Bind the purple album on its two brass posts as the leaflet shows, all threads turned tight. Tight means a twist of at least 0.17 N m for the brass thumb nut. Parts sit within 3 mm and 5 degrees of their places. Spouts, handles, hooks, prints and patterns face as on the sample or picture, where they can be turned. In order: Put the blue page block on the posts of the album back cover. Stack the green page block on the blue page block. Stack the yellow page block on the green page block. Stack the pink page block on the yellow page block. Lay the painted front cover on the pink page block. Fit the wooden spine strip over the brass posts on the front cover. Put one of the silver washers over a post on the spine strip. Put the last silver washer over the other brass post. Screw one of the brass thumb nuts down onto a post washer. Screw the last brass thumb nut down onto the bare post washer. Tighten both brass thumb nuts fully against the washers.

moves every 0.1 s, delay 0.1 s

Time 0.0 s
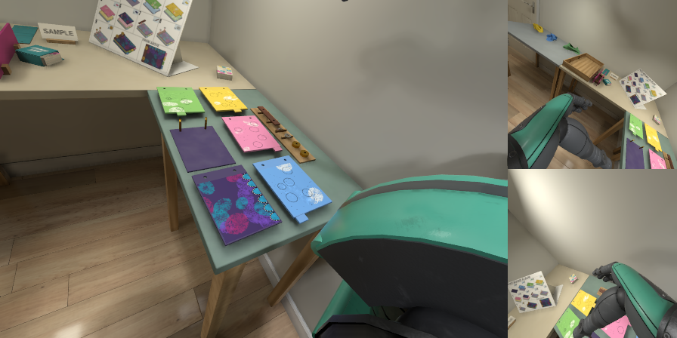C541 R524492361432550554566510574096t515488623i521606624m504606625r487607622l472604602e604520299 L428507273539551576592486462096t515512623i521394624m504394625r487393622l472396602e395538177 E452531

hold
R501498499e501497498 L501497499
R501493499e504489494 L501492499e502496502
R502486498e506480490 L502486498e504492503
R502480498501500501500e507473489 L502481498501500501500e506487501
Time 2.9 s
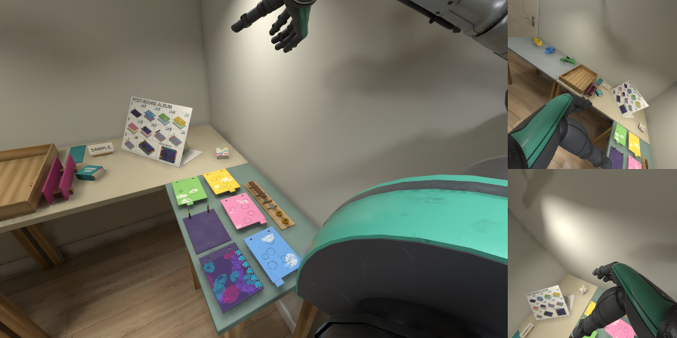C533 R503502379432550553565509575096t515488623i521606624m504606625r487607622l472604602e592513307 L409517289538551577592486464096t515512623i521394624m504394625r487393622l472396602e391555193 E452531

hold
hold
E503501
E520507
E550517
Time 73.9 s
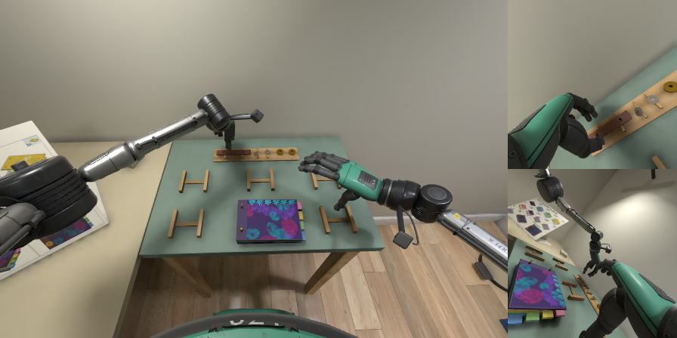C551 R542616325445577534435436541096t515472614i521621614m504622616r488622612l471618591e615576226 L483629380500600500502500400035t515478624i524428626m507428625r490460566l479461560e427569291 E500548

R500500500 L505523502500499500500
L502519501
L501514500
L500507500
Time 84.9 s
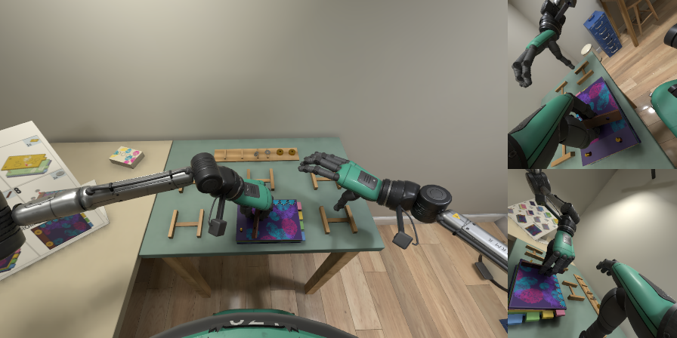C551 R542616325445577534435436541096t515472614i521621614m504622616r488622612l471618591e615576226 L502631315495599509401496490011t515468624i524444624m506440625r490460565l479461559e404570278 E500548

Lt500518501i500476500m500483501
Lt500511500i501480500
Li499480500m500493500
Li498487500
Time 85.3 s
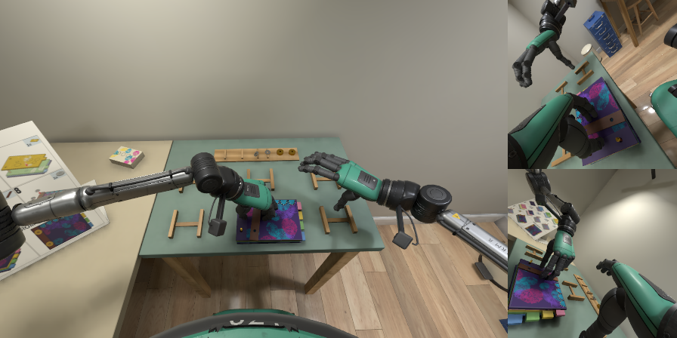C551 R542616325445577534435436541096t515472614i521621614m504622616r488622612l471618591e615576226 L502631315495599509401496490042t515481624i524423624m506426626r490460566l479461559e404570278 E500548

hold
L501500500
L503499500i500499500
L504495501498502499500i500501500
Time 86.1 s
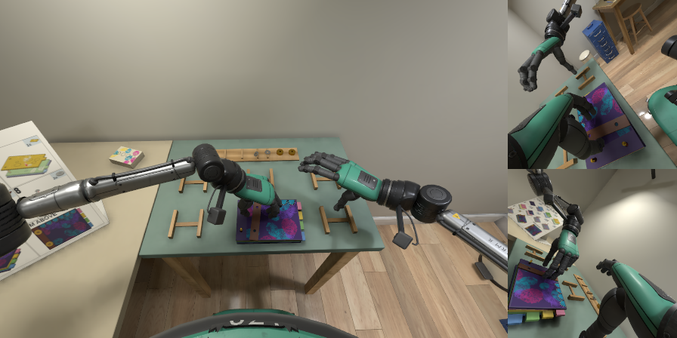C551 R542616325445577534435436541096t515472614i521621614m504622616r488622612l471618591e615576226 L505626316500600501400500498043t515482624i523424625m506425626r490460566l479461559e406569280 E500548

hold
hold
hold
Li500498501m500501499
Lt500507501i498491502m499510495
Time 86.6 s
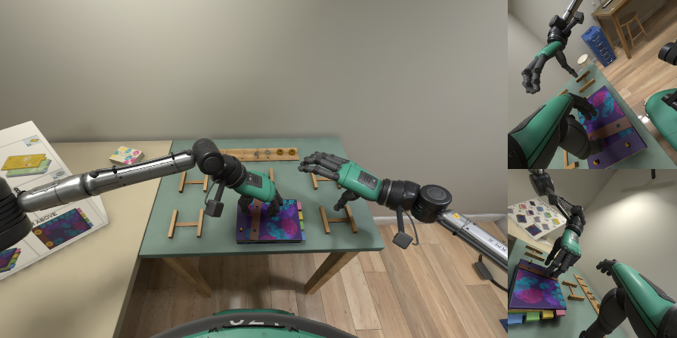C551 R542616325445577534435436541096t515472614i521621614m504622616r488622612l471618591e615576226 L505626316500600500400500499042t515482624i524425625m506425625r490460566l479461559e406568281 E500548

Lt500518501i496480501m499523480
Lt501523500i494478499m499529461
Lt500524498i494481498m500521456
Li496488497m500507472
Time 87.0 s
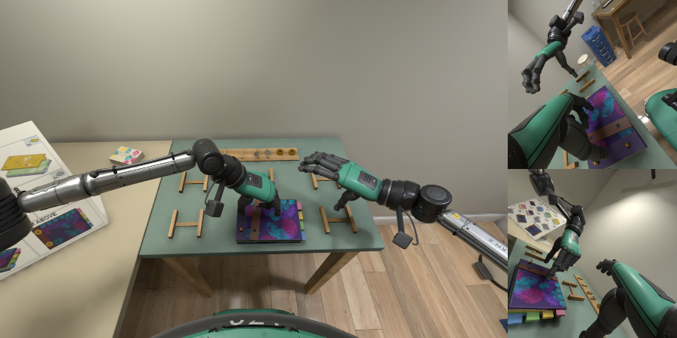C551 R542616325445577534435436541096t515472614i521621614m504622616r488622612l471618591e615576226 L505626316500600500400500499065t515508624i517399625m505456582r490460566l479461559e406568281 E500548

Li497493498m501502490
Lm501500496
hold
hold
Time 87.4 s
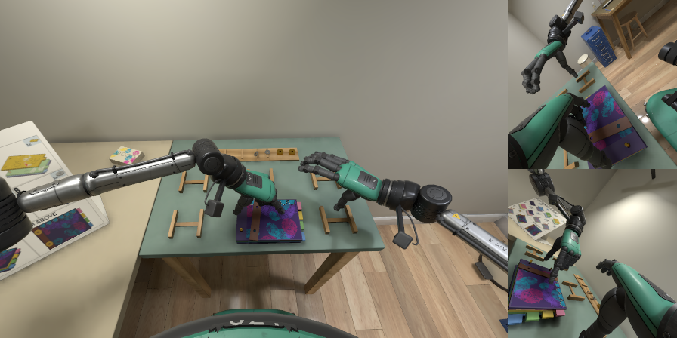C551 R542616325445577534435436541096t515472614i521621614m504622616r488622612l471618591e615576226 L505626316500600500400500499072t515512623i515394624m506456575r490460566l479461559e406568281 E500548

Rt500505503i500496503m500495504r500495504l501496503 L500500500500501500500t500490502i499506502
L500499500500502500500t500484502i500511502
Ri500495504m500494504r500495504l500497503 L499499500500503500500t500485499i500511501
Ri500495503m500494503r500494504l500497503 L499499500500503500500t500490495i500512498
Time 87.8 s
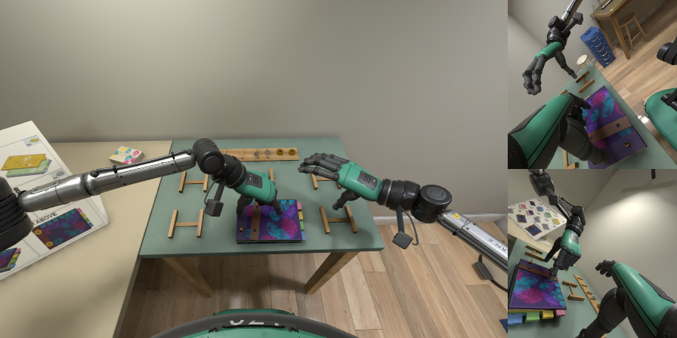C551 R542616325445577534435436541096t515476617i521617617m504617620r488618616l472615594e615576226 L505626316500600500400500501053t515498625i515405626m506456574r490460566l479461559e406568281 E500548

Rt500502501i500495503m500494503r500494503 L499500500500503500500t500492490i500511492
Rt500502501i500494503m500495503r500494503l500496504 L499499500500504500500t501489484i500513485
Rt500503502i500496503m500496503r500494503l500495504 L499499500500505500500t501490487i501511485
Rt500503502i500496503m500495503 L499499500500505500500t501488491i501510490
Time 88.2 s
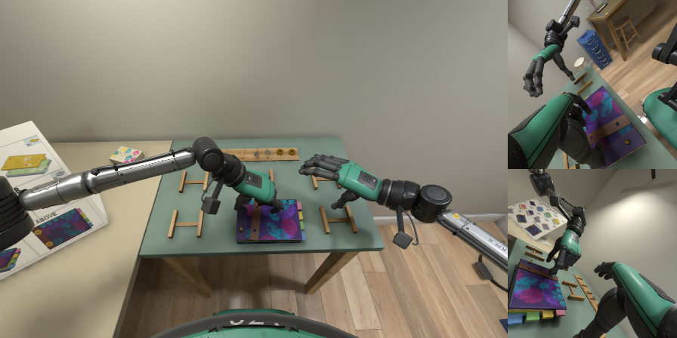C551 R542616325445577534435436541096t515479618i521611621m504610623r488610619l472610598e615576226 L504626316500600500400500507032t516485610i515421612m506456574r490460566l479461559e407568281 E500548

Rt500503502i500496503m500495502r500496502l500495504 Lt501492497i501505498
Rt500504502i500493503m500494501r500496501l500493504 L498500500500503500500t500497498i500502498m500500499r500499499
Rt500505503i500493503m500495501r500496501 Lt500500499i500503499m500501500r500499500
Rt500505502i500495501m500495500r500494500l500497502 L499499500500502500500t500499500i501504499
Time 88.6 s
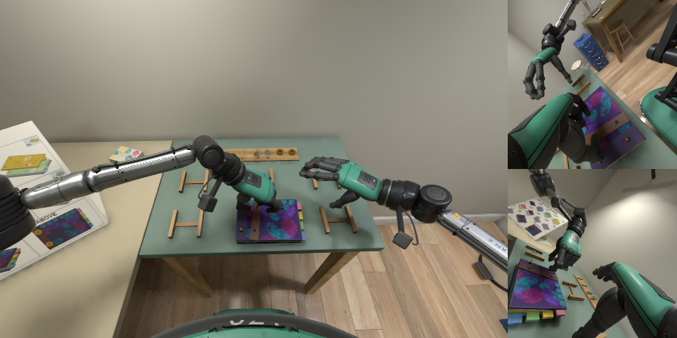C551 R542616325445577534435436541096t515484621i521604625m504604625r488605621l472602603e615576226 L504626316500600500401500511023t516479606i516426608m506456574r490460565l479461559e407568282 E500548

Rt500505502i500495500m500495500r500495500l500501500 Lr500500501
Rt500506502i500495500m500496500r500495500l500501500 L500499500500501500500t500500501i500501500
Rt500503501i500495500m500495500r500495500l500499501 Lt500498499i500503499m500499499r500500499
Rt500502501i500494500m500495500r500494500l500497502 L500500500t500499500i500501500m500499500r500501500
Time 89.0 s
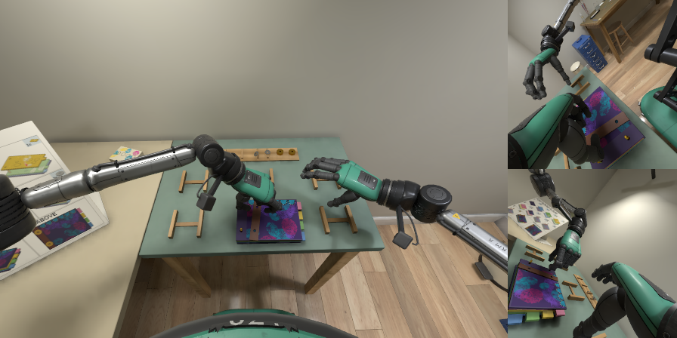C551 R542616325445577534435436541092t515490624i521596625m504597625r488598621l472602604e615576226 L504625316500600500401500512019t516477606i517431607m506457574r490460566l479461559e407568282 E500548

Rt500504501i500494500m500495500r500495500 Lt500499499i500502499r500500499
Rt500508501i500495500m500495500r500495500l500496502 Li500499500r500500501
Rt500507501i500494500m500495500r500495500
Rt500505500i500494500m500495500r500495500 Li500499501
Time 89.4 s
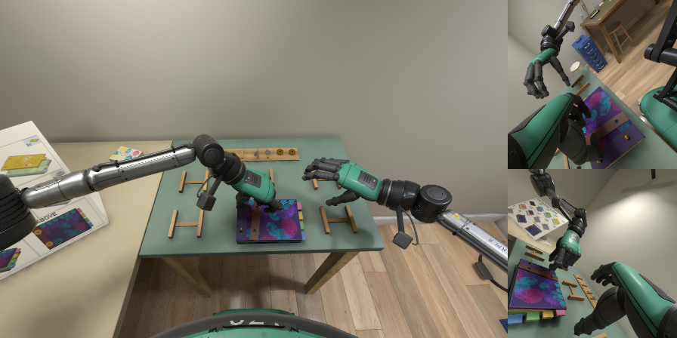C551 R542616325445577534435436541079t515497625i521590625m505592625r488592621l472598606e615576226 L504626316500600500401500512018t516477606i517430607m506456574r490460566l479461559e407568282 E500548

Rt500504500i500494500m499495500r500495500l500498501
Ri500494500m499495500r500495500l500498501
Rt500504500i500495500m500495500r500495500l500497501
Rt500504500i500495500m500495500r500495500l500496502
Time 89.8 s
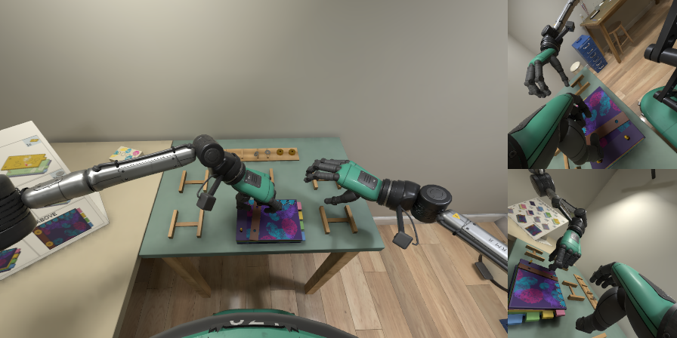C551 R542616325445577534435436541067t515502625i521582625m504585625r488585621l472595607e615576226 L504626316500600500401500512019t516477606i517430608m506456574r490460566l479461559e407568282 E500548

Ri500495500m500495500r500495500
Rt500503500i500495500m500495500r500495500l500496502
Rt500503500i500495500m500495500r499495500l500491501
Rt500504500i500495500m500495500r499495500l500495501
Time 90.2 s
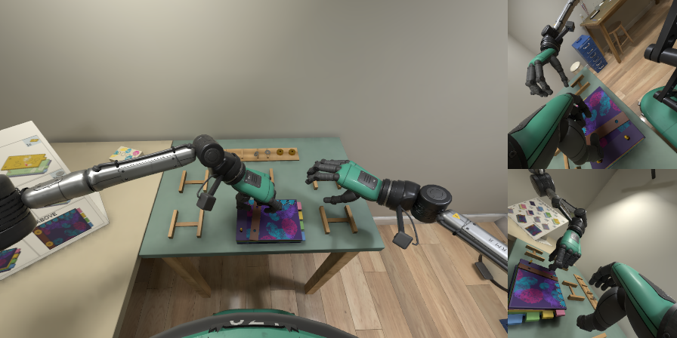C551 R542616325445577534435436541057t515505625i521576625m504579625r488579621l473587609e615576226 L504626316500600500401500512019t516477606i517430608m506456574r490460566l479461559e407568282 E500548

Rt500504500i500495500m500495500r500495500l500495500
Rt500504500i500495500m500495500r500495500l500496500
Rt500504500i500495500m500495500r500495500l500495500
Rt500504500i500495500m500495500r500495500l500495500
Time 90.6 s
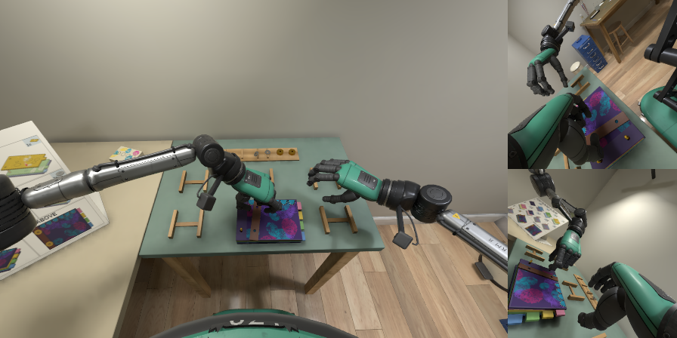C551 R542616325445577534435436541047t515510625i521570625m504574625r487574621l473582609e615576226 L504626316500600500401500512019t516477606i517430608m506456574r490460566l479461559e407568282 E500548

Rt500505500i500495500m500495500r500495500l500495500
Rt500505500i500495500m500495500r500495500l500495500 L500500500
Rt500506500i500495500m500495500r500495500l500495500 L499507499500499500500
Rt500506500i500495500m500495500r500495500l500495500 L498515499
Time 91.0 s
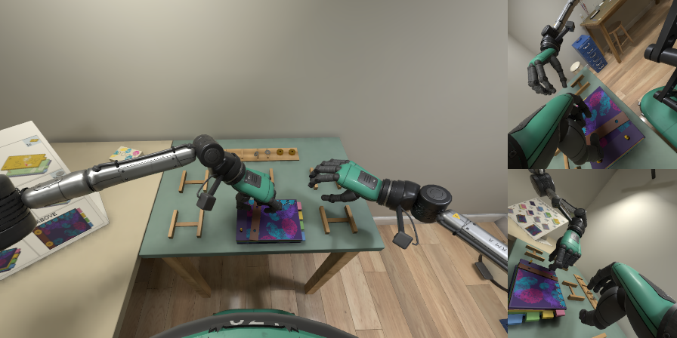C551 R542616325445577534435436541036t515515625i521564625m504567625r487567621l473576609e615576226 L504626316500600500401500512019t516477606i517430608m506456574r490460566l479461559e407568282 E500548

Rt500506500i500495500m500495500r500495500l500495500 L497520499500499500500
Rt500506500i500495500m500495500r500495500l500495500 L498520499500499500500
Rt500507500i500495500m500495500r500495500l500495500 L500516499
Rt500507500i500495500m500495500r500495500l500495500 L500512500
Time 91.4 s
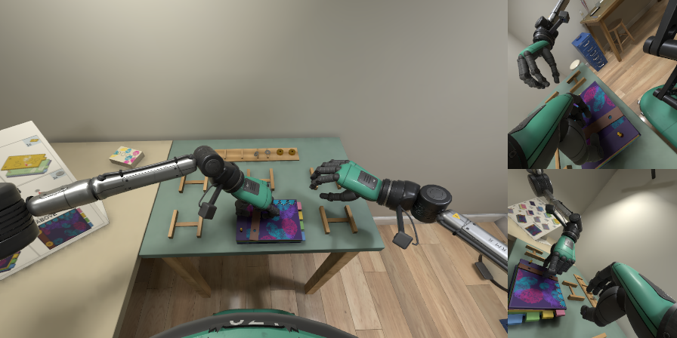C551 R542616325445577534435436541022t515522625i521558625m504561625r487561621l473570609e615576226 L503634315500600500401500511019t516477606i517430608m506456574r490460566l479461559e408571280 E500548

Rt500507500i500495500m500495500r500495500l500495500 L500507500
Rt500507500i500495500m500495500r500495500l500495500
Rt500507500i500495500m500494500r500495500l500495500
Rt500506500m500494500r500495500l500495500
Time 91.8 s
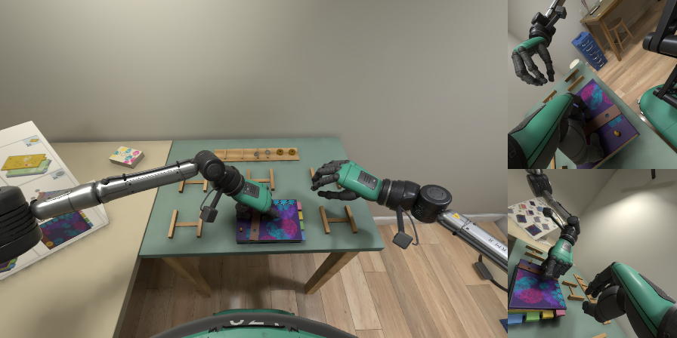C551 R542616325445577534435436541008t516531625i521553626m504555626r487555622l473564609e615576226 L503636315500600500401500511018t516477606i517430607m506456574r490460566l479461559e408572280 E500548

Rt499506500r500496500l500495500
Rt499506500r500497500l500495500 Lt501499500i500502500
Rt500507500l500495500 Lt501496500i500505500
Rt500507500l500495500
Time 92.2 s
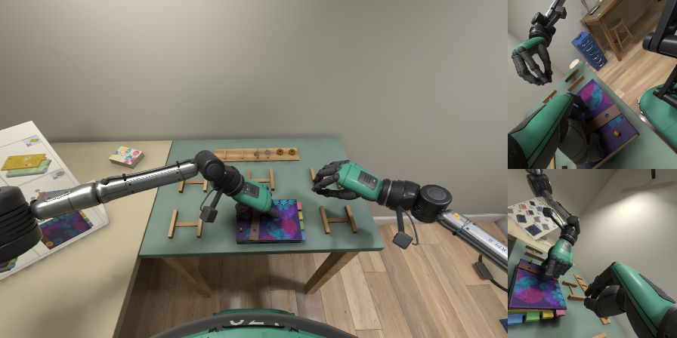C551 R542616325445577534435436541000t515538625i521551626m504551626r487551622l473558609e615576226 L503636315500600500401500511017t517476606i517432607m506456574r490460566l479461559e408572280 E500548

Rt500504498i500498499m500499499l500495500 Lt500496501i500504501
Rt501507497i500496498m500498499 Li500504501
Lt500498500i500505500
Rt501504499i500497499 Lt500497500i500505500
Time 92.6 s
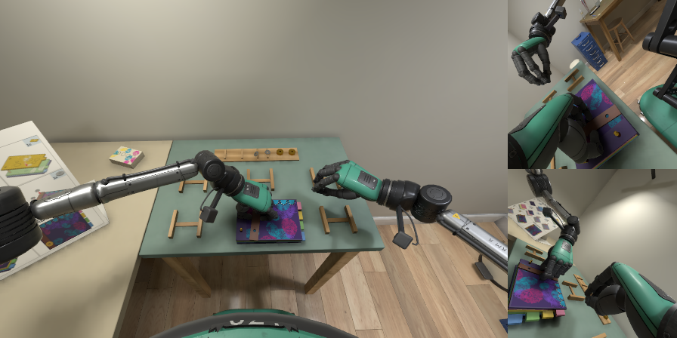C551 R542616325445577534435436541000t515541624i521551625m504550625r487551622l473553609e615576226 L503636315500600500401500511010t517472607i518437608m506456574r490460566l479461559e408572280 E500548

Lt500497500i500505500
Lt500499499i500501499r500500499
Lt501497498i501503498m500500497r500500497l500499498
Ll501500497
Lt501496499i501505499m500500497r500500497
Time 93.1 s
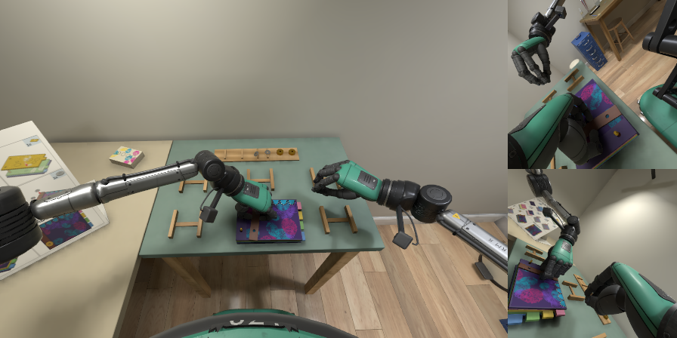C551 R542616325445577534435436541000t515541624i522551625m504550625r487551622l473553609e615576226 L503636315500600500401500511008t518470606i518437608m506456572r490460564l479461557e408572280 E500548

Lt500497499m500500497r500500497l501499498
Lm500500497r500500497l500500498
L500500500m500500497r500500497l500500498
Li501505498m500500497r500500497l500500498
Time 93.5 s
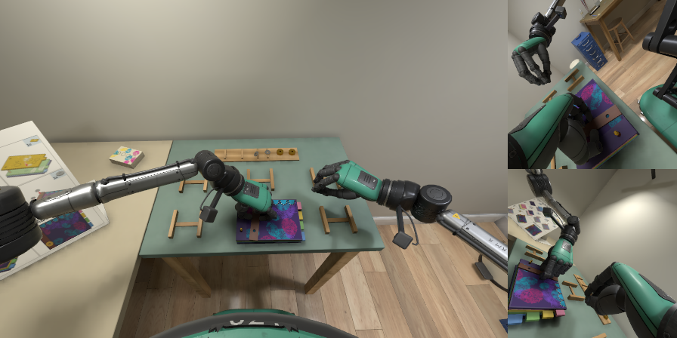C551 R542616325445577534435436541000t515541624i522551625m504550625r487551622l473553609e615576226 L503636315500600500401500511008t518470607i518438608m506456568r490460560l479461555e408572280 E500548

hold
Lm500500497r500499498l500499498
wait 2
L500498500r499499499l500499499
L500495500
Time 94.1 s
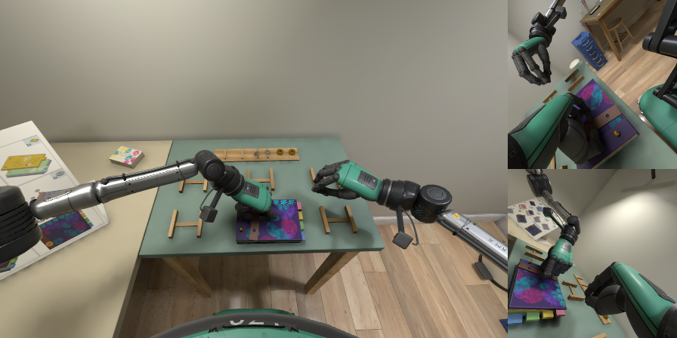C551 R542616325445577534435436541000t515541624i522551625m504550625r487551622l473553609e615576226 L503636315500600500401500511008t518470607i519438608m506456565r490459558l479460552e408571280 E500548

L500487501
L498481503
L488480513500497500500
L476485523499495500500
